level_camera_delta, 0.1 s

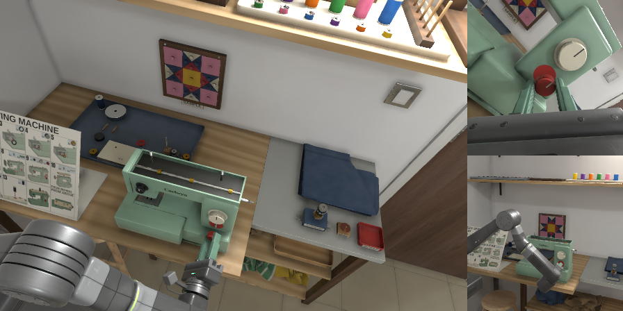R 33 772 329, 23 0 97, 56 -82 -14, 30. Base. Camera 892, 9 77 63, 99 -12 0

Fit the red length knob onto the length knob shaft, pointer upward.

R501500506500501502470
